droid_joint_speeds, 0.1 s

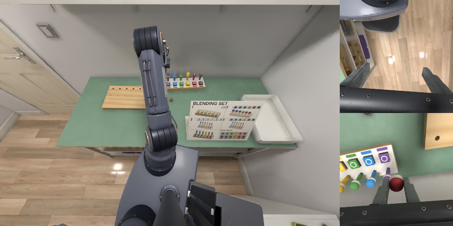R joints 54 29 -26 76 8 42 1, 225 -747 991, 5 -26 -96, 98 20 0, 29. L joints -7 -8 7 127 -20 67 23, 278 208 1109, 0 0 -100, 0 100 0, 110. Torso joints 591. Base. Head -75 60. Camera -12 -66 1588, 13 -48 -87, -97 -26 0

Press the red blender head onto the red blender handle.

[0.61, 0.12, 0.15, -0.30, 0.30, 0.11, -0.47, 0.83, 0.00, 0.00, 0.00, 0.00, 0.00, 0.00, 0.01, 0.00, 0.000, 0.000, 0.000, 0.00, 0.00, 0.00]
